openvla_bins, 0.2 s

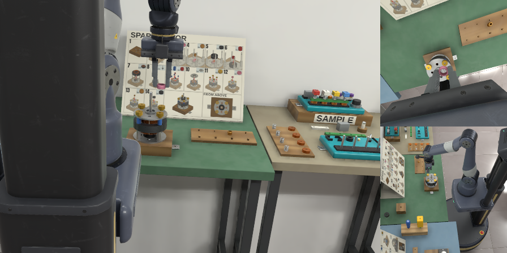R -80 -123 1076, -6 92 39, 100 5 4, 23. Base. Camera 491, 7 -92 -38

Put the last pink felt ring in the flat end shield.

116 125 109 128 128 128 0 128 128 128
